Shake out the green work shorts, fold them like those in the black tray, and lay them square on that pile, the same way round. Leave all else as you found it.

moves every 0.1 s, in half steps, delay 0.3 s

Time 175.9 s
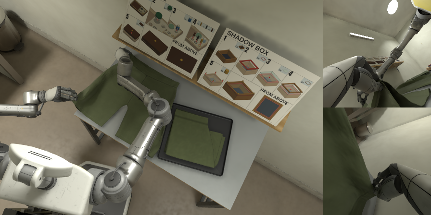C569 R478864463545577545427503568000t519552631i529562636m507555633r489555631e521797355 L410851390591542502458590488000t517460636i525446636m510444637r489449631e292808352

R513492489t502522488 L529458486509512516500t505461482
R513492489503500497500t502522488 L531460484507510515500t505461482
R515490487t502522488 L532460483504508511500t505461482
R520490485504500499500t502522488 L536462480502506508500t505461482
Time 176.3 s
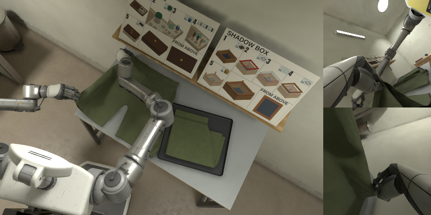C569 R480862462547575547427503569000t519552631i529562636m507555633r489555631e524798353 L416843388584554498446584498000t517460636i525446636m510444637r489449631e291799355

R526490483504500499500t502522488 L541462476502506506500t505461482
R527490481501500497500t502522488 L546462474500506506500t505461482e521488525
R531490479501500497500t502522488 L548464474501504508500t505461482e523490526
R532490477t502522488 L550466471501504508500t505461482
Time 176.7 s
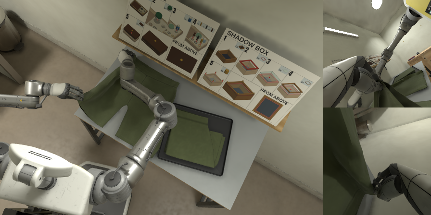C569 R484861460548573548427502569000t519552631i529562636m507555633r489555631e528797351 L422835385580560495440580504000t517460636i525446636m510444637r489449631e293793359

R534492476503500497500t502522488 L551468469502506506500t505461482
R534492476t502522488 L553472468502506506500t505461482
R535494478t502522488 L553480470501504508500t505461482
R535494478502500499500t502522488 L552484471501504508500t505461482
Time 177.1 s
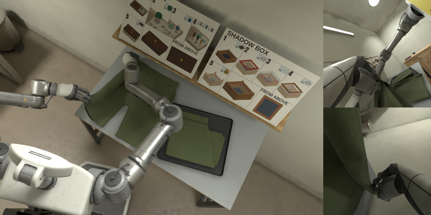C569 R490859455549572549427502568000t519552631i529562636m507555633r489555631e534796347 L433828379576565492436576507000t517460636i525446636m510444637r489449631e297792364

R533496479t502522488 L551486469502506506500t505461482
R535498478t502522488e522492482 L553488468502506506500t505461482
R537496478t502522488 L555490468502504506500t505461482
R534496476t502522488 L556492465502504506500t505461482
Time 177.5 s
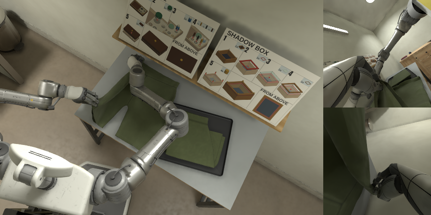C569 R498858451550571551427502568000t519552631i529562636m507555633r489555631e541796342 L444825373572569490432573510000t517460636i525446636m510444637r489449631e304795369

R534496476t502522488 L556492465501504508500t505461482
R537496478501500497500t502522488 L556492465501506508500t505461482
R537498478t502522488 L556494465502506506500t505461482
R537500478t502522488 L554496466502504506500t505461482
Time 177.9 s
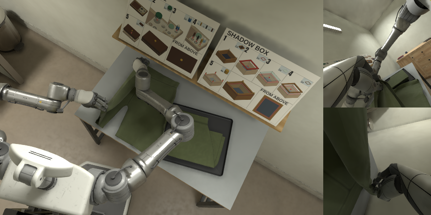C569 R505858447550570551427502568000t519552631i529562636m507555633r489555631e547794337 L456823366568572488429569513000t517460636i525446636m510444637r489449631e315802375

R535498478t502522488 L554494466502504506500t505461482
R532498477t502522488 L553496468502504508500t505461482
R535498478t502522488 L553500468502506508500t505461482
R534500481499500503500t502522488 L550506467502506506500t505461482
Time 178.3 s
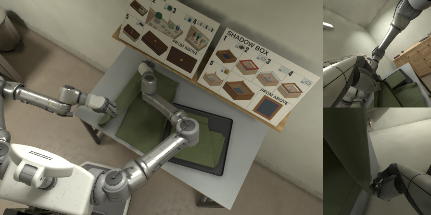C569 R514858442550570551427503568000t519552631i529562636m507555633r489555631e553793329 L469823359563576486426565516000t517460636i525446636m510444637r489449631e332807381

R534500481t502522488 L550508467502504506500t505461482
R533502479498502501500t502522488 L548514468502504506500t505461482
R533502479498502501500t502522488 L548516468502506506500t505461482
R531502479498500501500t502522488 L548520468502506508500t505461482
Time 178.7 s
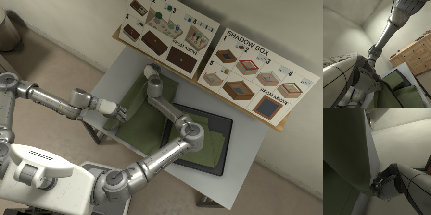C569 R521858438549571551427502568000t519552631i529562636m507555633r489555631e556793325 L479824353559579484423561520000t517460636i525446636m510444637r489449631e344808384

R529504480499500503500t502522488e512490484 L546522468502504508500t505461482
R530506482499500503500t502522488e509490489 L545524469504504505500t505461482
R528504483498500501500t502522488e508494487 L541524472504504505500t505461482
R526504483498500501500t502522488 L539526473502504506500t505461482
